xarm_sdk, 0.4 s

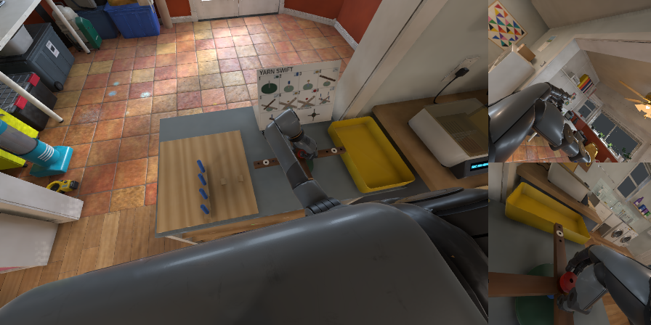R 455 -363 100, 0 0 -100, -53 -85 0, 47, tips 17 15 123, 26 78 124, 6 79 125, -13 40 67. L 437 461 772, 99 -13 1, -13 -96 -24, 96, tips 17 13 122, 29 -106 123, 6 -107 125, -18 -107 121. Base. Head -13 62. Camera 114 -15 777, 46 -11 -88, -23 -97 0
right.set_servo_cartesian([454.7, -363.2, 99.8, -179.8, -0.2, -32.2])
right.set_gripper_position(419)
right.move_thumb(16.7, 14.5, 123.1)
right.move_index(26.4, 78.1, 124.4)
right.move_middle(5.6, 78.6, 124.8)
right.move_ring(-13.1, 40.4, 66.7)
left.set_servo_cartesian([437.2, 460.6, 772.0, -88.2, -76.4, -99.5])
left.set_gripper_position(850)
left.move_thumb(16.9, 12.6, 122.0)
left.move_index(29.1, -106.0, 123.5)
left.move_middle(5.6, -106.9, 124.6)
left.move_ring(-18.0, -107.0, 121.0)
base.move(0.0, 0.0, 0.0)
head.move(-13.4, 61.6)

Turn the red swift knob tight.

right.set_servo_cartesian([455.9, -364.6, 100.4, -180.1, -0.5, 18.7])
right.set_gripper_position(418)
right.move_thumb(16.6, 13.8, 123.1)
right.move_index(26.5, 78.3, 125.1)
right.move_middle(5.6, 78.5, 124.8)
right.move_ring(-13.3, 40.7, 66.5)
left.set_servo_cartesian([436.7, 460.1, 772.5, -88.0, -76.4, -99.6])
